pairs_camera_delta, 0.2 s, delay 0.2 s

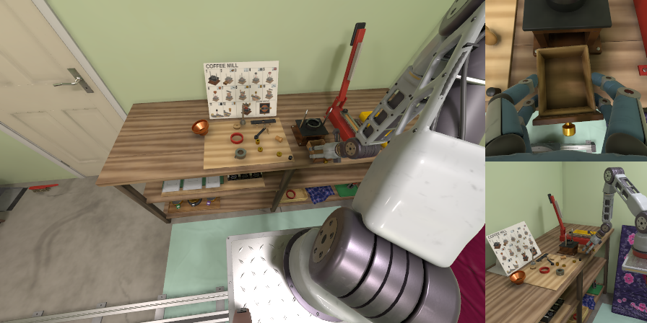R 388 -47 801, -6 0 100, 100 -8 6, 76, tips 18 -48 147, 18 44 147, -18 46 147, -18 -46 147. Base. Head -6 54. Camera 672, 0 -58 -81

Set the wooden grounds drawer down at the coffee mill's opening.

position x=+1 y=-4 z=+6 rotation rx=-1.3 ry=+0.5 rz=+0.6 grip=-15 thumb thumb_x=+0 thumb_y=+17 thumb_z=-1 index index_x=+1 index_y=-23 index_z=-3 middle middle_x=+1 middle_y=-25 middle_z=-2 ring ring_x=+1 ring_y=+26 ring_z=-4 | base forward=+0 left=+0 turn_left=+0.0 | head pan=-0.1 tilt=+0.0
